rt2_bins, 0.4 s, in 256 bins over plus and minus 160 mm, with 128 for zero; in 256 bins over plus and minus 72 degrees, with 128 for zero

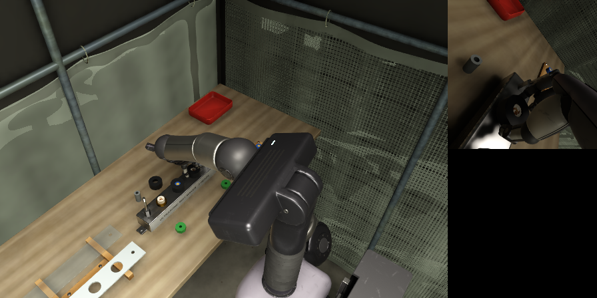R 495 -233 62, 0 0 -100, -6 -100 0, 30, tips 12 10 105, 12 68 106, 6 37 62, -8 34 55. Base. Camera -95 355 977, 44 -55 -71, -79 -62 -1

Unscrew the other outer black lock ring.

0 128 128 128 128 128 198 220 128 132 127 129 121 127 128 128 126 128 128 127 128 128 128
